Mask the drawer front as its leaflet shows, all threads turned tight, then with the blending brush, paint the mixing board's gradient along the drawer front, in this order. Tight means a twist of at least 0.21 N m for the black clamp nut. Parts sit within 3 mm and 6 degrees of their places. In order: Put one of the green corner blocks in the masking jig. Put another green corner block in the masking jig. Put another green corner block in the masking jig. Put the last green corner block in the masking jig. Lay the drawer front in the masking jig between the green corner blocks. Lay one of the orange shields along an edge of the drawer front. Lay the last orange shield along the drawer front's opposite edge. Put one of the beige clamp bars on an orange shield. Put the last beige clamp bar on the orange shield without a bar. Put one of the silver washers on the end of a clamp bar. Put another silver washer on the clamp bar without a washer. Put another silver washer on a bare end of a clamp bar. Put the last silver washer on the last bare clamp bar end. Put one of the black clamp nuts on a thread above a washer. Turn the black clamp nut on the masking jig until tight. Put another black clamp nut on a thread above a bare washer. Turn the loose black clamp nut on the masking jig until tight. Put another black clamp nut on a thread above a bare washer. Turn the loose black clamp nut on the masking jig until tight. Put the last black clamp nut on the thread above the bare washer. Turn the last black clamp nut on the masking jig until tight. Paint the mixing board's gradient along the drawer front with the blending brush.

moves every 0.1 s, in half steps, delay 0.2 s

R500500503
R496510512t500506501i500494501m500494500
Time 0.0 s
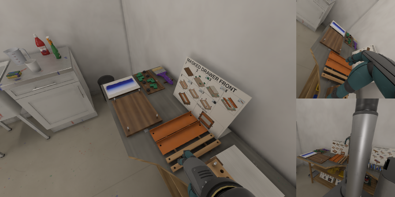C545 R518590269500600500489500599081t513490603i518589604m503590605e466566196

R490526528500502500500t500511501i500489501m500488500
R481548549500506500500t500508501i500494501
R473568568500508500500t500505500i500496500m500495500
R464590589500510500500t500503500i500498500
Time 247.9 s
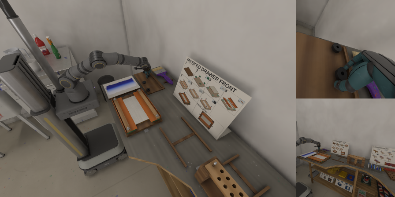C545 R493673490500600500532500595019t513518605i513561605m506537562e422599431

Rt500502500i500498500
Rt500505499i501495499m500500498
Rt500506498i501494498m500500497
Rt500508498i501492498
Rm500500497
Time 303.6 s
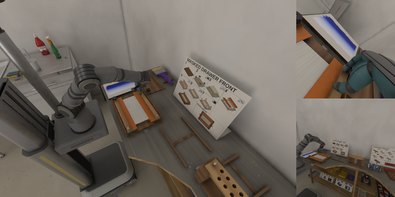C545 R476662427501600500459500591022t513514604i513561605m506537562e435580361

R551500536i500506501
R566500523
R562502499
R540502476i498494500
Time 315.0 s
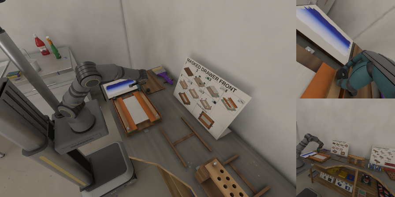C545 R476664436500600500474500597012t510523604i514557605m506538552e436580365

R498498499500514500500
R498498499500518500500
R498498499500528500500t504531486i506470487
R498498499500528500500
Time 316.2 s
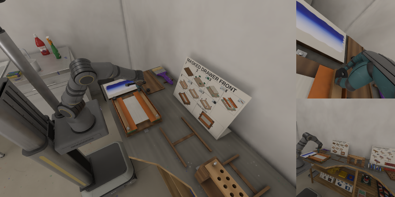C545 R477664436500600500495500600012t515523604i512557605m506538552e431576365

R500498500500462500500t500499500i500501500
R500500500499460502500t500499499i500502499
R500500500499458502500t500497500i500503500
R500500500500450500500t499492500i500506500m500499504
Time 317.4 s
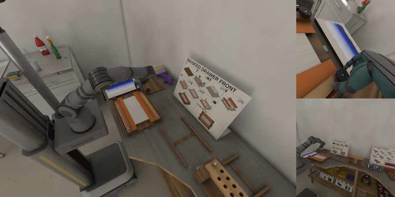C545 R476664436500600500427500568024t513514604i513564605m506537561e445589369

hold
hold
hold
Rt500505500i500495500
Rt500511500i500489500
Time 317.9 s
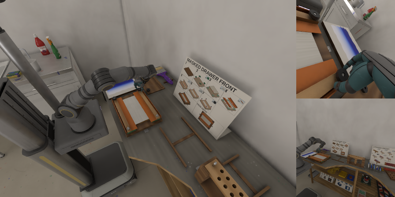C545 R476664436500600500421500562023t513515604i513564605m505537562e446591371

Rt500504500i500496500
Rt501514497i501486497m500500498
Rt503525491i504476490m501500497
Rt504531487i505470486
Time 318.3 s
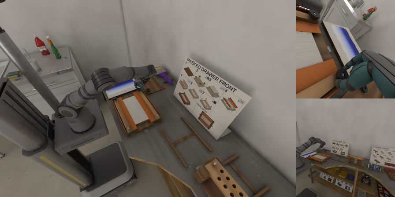C545 R476664436500600500421500562015t513520604i513559606m505537562e446591371

R500498500499498502500m500500497
Rt503531487i502471486m500500497
Rt504531487i504471487
R501498498500502500500m500500497
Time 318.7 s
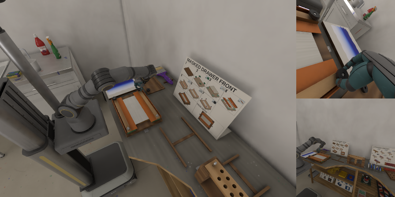C545 R476664436500600500421500561012t512522604i513556605m505537559e446591371

R501498498500512500500
R501498498500526500500
R498498499500534500500m500500498
R498498499500540500500
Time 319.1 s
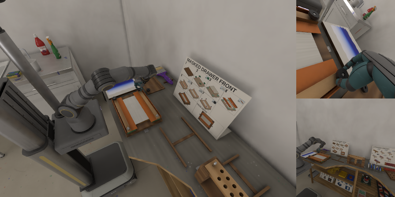C545 R476664436500600500422500563011t512523604i514556605m505537556e446591371

R500498500500542500500
R500498500500544500500t508531487m500501498
R503498500500544500500
R503498500501544498500
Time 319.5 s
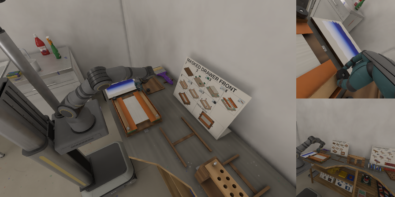C545 R476664436500600499436500577011t509523604i514556605m505537554e444588368

R503498500501542498500
R503498500501542498500t510531486
R503498500500544500500
R503498500500542500500
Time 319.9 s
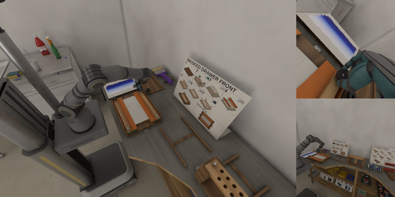C545 R476664436500600500455500589012t508523604i515556605m505538552e440584366

R503498500500532500500t512531486
hold
hold
hold
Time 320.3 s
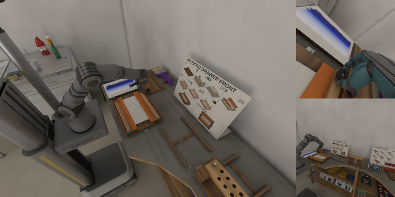C545 R476664436500600500473500596012t508523604i515556605m505538552e436580365

hold
R501498498500508500500t513531486
R503498500500516500500
R503498500500522500500
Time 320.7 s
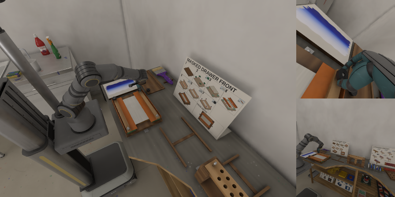C545 R476664436500600500475500597012t509523604i515556605m505538552e436580365

R501498498500526500500
R501498498t513532486
hold
hold
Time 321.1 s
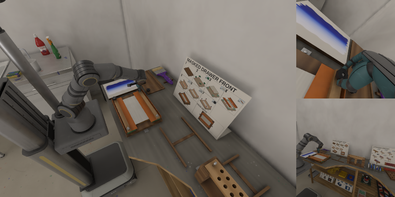C545 R476664436500600500485500599012t510523604i515556605m505538552e434578365

Rt514532485
hold
hold
R501498498500510500500
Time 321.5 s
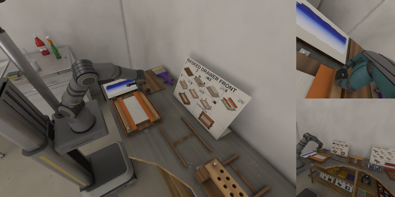C545 R476664436500600500488500599012t510523604i515556605m505538552e433578365

R501498498500518500500
R501498498500524500500
R501498498500526500500
Rt515532485
hold
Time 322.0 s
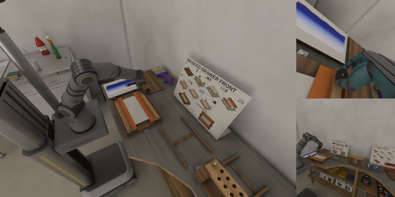C545 R476664436500600500493500600012t511523604i515556605m505538552e432577365

hold
hold
hold
R501498498500492500500t508517495i500484495
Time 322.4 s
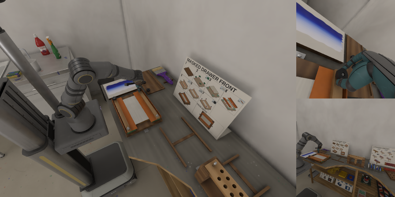C545 R476664436500600500501500600012t511523604i515556605m505538552e430576365

R501498498500478500500t499500500i500499500
R503498500500468500500t500499500i500501500
R503498500500464500500t501498500i501501500
R503498500500462500500t501498500i500501500
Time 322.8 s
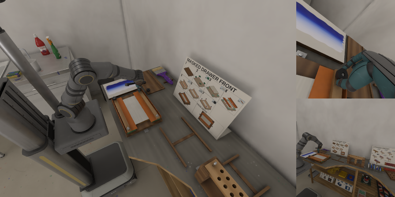C545 R476664436500600500495500600014t510521604i515558606m505538552e431576365

R500498500500462500500t500498500i500502500
R500494500502464501500t501493500i499507500m500499504
R500490500500468500500t501494500i498507500m500498506
R500480500500478500500i498504500m500499507
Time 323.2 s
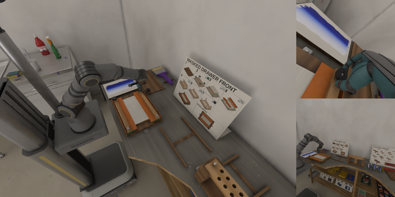C545 R477664436500600500475500597017t511519604i515560606m505538552e435579365

R500472500t501499500i498500500m500500505
R500464500m500501504
R501460498
R501468498m500500502
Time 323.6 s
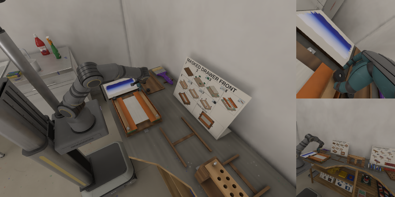C545 R477661436500600500464500593024t512514604i513565606m505536560e437581365

hold
hold
hold
hold
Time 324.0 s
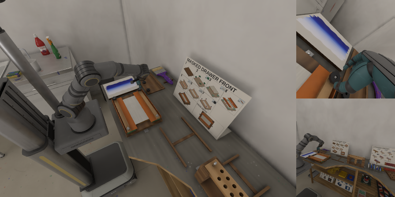C545 R477656436500600500464500593024t512514604i513565606m505537562e435579365

hold
R504494511
R507488526
R514486550500498500500
R521490572500494500500
R527494597500492500500
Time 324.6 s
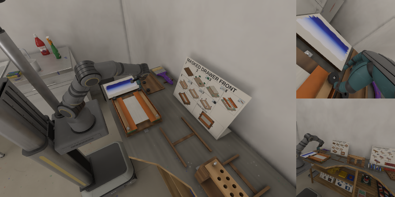C545 R477656437500600500464500593024t512514604i513565606m505536562e435579366

R532498616502490501500
R535504624501490498500
R532514622501492498500
R527532597501494498500
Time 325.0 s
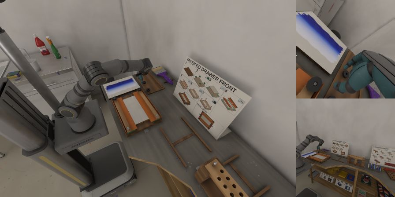C545 R480654450500600500461500592024t512514604i513565606m505536562e441585374

R517550568501496498500
R510554539
R505548517
R502532507
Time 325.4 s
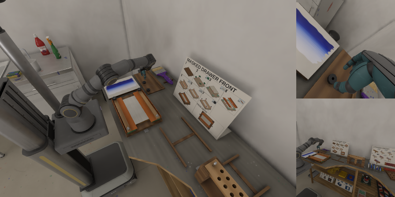C545 R485658466499600500457500590024t512514604i513565606m505536562e447597387

hold
R500506500
hold
hold
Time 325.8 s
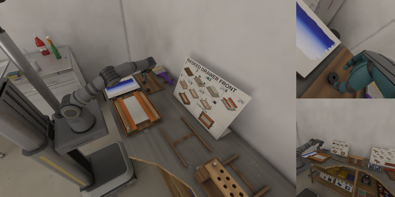C545 R485664468500600500457500590024t512514604i513565606m505536562e448600389

hold
R501512498
R501524498
R500536500500498500500
R498542499
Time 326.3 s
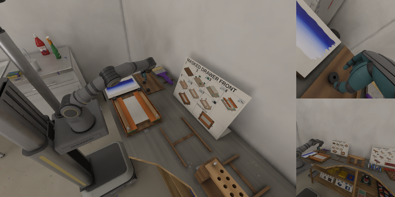C545 R485665468500600500457500590024t512514604i513565606m505536562e448600389

R498540499
R498532499
R501520498
hold
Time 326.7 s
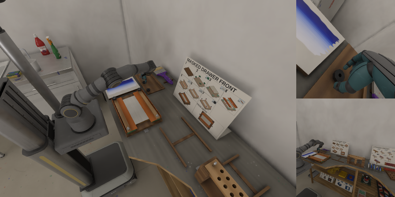C545 R485671468500600500456500590024t512514604i513565606m505536562e449603389

R501504498
hold
hold
hold
Rt500505500i500494500
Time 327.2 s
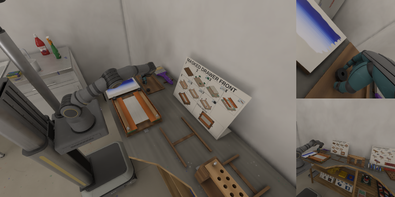C545 R485673468500600500456500590024t512514604i513565606m505536562e450604389

hold
Ri500494500
Rt500504500i500493500
Rt500504500i500493500
Rt500501500i500496499
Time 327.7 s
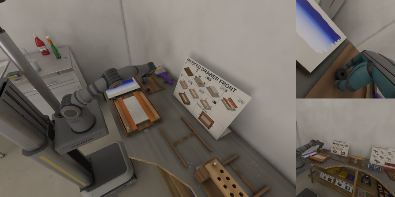C545 R485673468500600500456500590017t513519604i513559606m505536562e450604389

Rt501506499i501493498m500500499
Rt501510498i502490497m500500497
hold
Rt501512497i502489497m500500497
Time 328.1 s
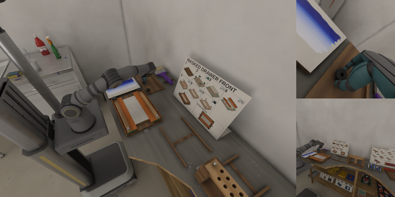C545 R485673468500600500456500590015t513519605i513556606m505537562e450604389

Ri501489497m500500497
hold
Rm500500497
hold
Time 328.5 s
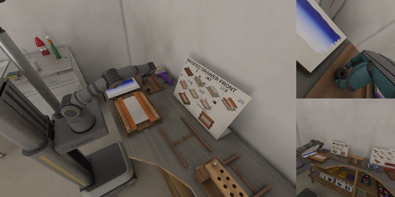C545 R485673468500600500456500590014t513520604i513556605m505537558e450604389

Rm500500497
R500492500
R500480500
R500468500m500501498
R498460499
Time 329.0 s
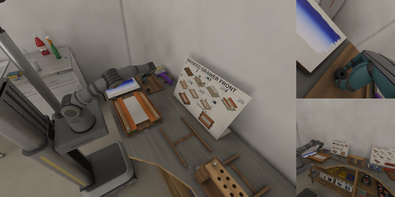C545 R485673468500600500456500590014t513520604i512556605m506537554e450604389

R500456497
R501454498
R501452498
R500454500
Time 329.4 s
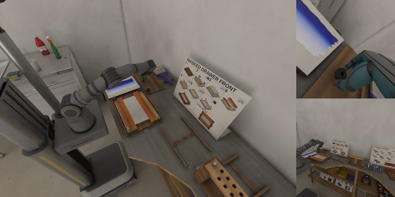C545 R485668468500600500456500590014t513520604i512556605m506538553e449602389

R500450497
R499444492
R496444473500498500500
R490448443499492502500
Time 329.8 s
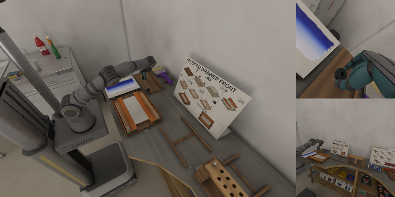C545 R485661468500600500456500590014t513520604i512556605m506538552e448599389

R483460406499488502500
R475474369499482502500
R470486344500478500500
R465496327500476500500
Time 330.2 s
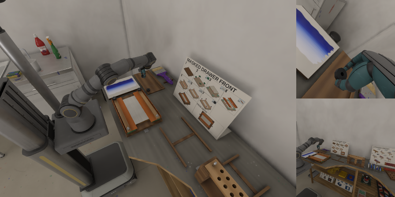C545 R484653462500600500453500589014t513520604i512556605m506538552e446594384

R463500320499474502500
R462500316499474502500
R463500315499474502500
R461500313499474502500
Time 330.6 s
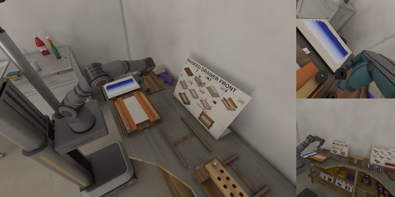C545 R480652438501600501444500583014t513520604i512556605m506538552e440584369

R461500313499474502500
R463500315497474503500
R463500315497474503500t500511498i502488497
R463500315499474504500e449484458
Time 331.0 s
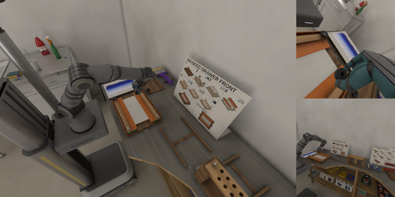C545 R475651411501600501434500575014t513520604i512556605m506538552e430577357

R463500318500474503500e454488462
R464500323499474502500e459492464
R468500340499476502500
R470502359499480502500
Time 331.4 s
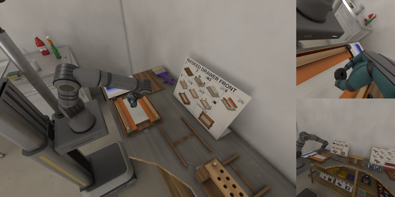C545 R469652383500600501424500566014t512520604i513556605m506538552e422573351

R477510389499484502500
R483518419
R491520451499492502500
R496514473
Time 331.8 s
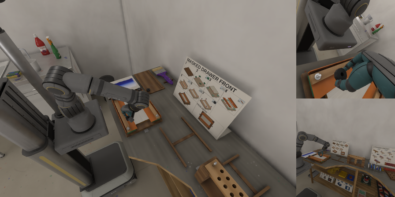C545 R465652361500600501418500557014t512520604i513556605m506538552e417573347

R499508489
hold
hold
hold
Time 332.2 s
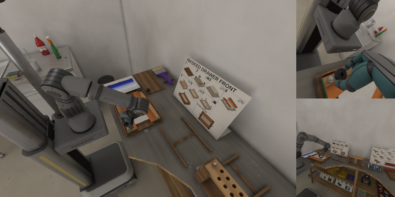C545 R464654355499600500416499554014t512520604i513556605m506538552e418574345

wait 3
R503500500
hold
hold
R502500501
hold
hold
R502502501
R500506503
R499510504
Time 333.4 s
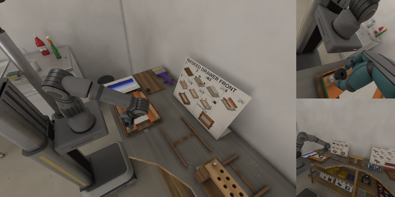C545 R464655355499600500416499554014t512520604i513556605m506538552e418574344

R499514504
R499514504
R500516503
R500516500
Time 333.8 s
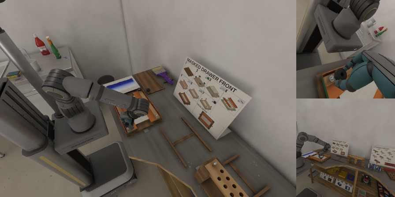C545 R464656355499600500416499554014t512520604i513556605m506538552e418574344

R500516500
R500514500
R500510500
R502508501
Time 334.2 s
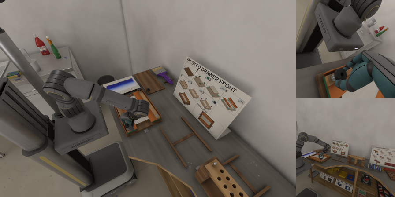C545 R464659355499600500416500554014t512520604i513556605m506538552e419575343

R502506501
R502506501
R500506500
R500506500
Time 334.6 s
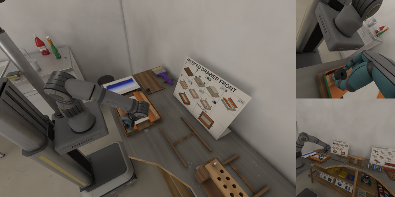C545 R464660355499600500416499554014t512520604i513556605m506538552e420575343

R500508500t501512497i501489497
R502508501
R502510501
R502508501
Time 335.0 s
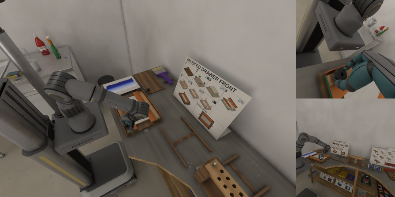C545 R464661355499600500416499554014t512520604i512556605m506538552e420576343

R500506500
R500504500
R501504498498510499500
R503502500498532499500
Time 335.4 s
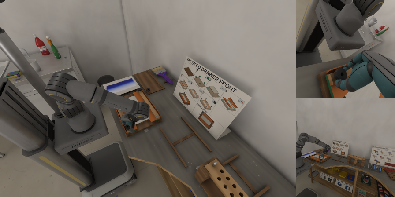C545 R464662355499600500416499554014t512520604i512556605m506538552e421576342

R503502500500558500500
R503500500500582500500
R503500500500582500500
R503500500500560500500
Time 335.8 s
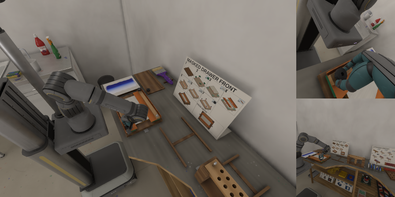C545 R464663355500600500426500567014t512520604i512556605m506538552e419576342

hold
hold
hold
hold
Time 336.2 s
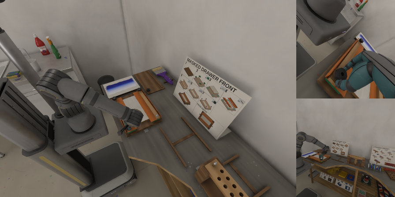C545 R464663355500600500450500587014t511520604i512556605m506538552e415573343

hold
Rt501506499i501494499
Rt500501500i500499500
Rt500499500i500501500
Rt500498500i500501500
Rt500498500i500502500
Rt500497500i500502500
Rt500494500i500507500m500499503
Rt501496500m500499506
Rt501498500m500498506
